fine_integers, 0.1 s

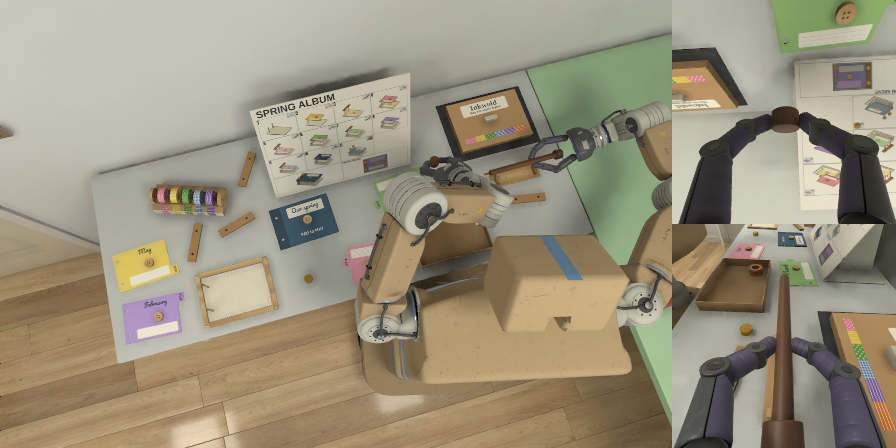R 451 -215 109, -19 87 -45, 98 22 0, 9, tips 0 -13 145, 0 12 146. L 437 80 160, 60 14 -79, -21 98 1, 21, tips 0 21 145, 0 -17 145. Base. Camera 4 376 1264, 24 -2 -97, -5 -100 1
45103,-21470,10888,-13425,-16782,-8252,891,0,-1323,14535,0,1228,14630,43702,8041,15962,-2620,24667,1009,2079,0,2053,14486,0,-1686,14501,0,0,0

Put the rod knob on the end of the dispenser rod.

45093,-21379,10914,-13423,-16776,-8251,0,0,1299,13097,0,-2436,12188,43696,8134,15960,-2623,24668,991,615,0,161,13694,0,1010,13202,-476,3047,-18
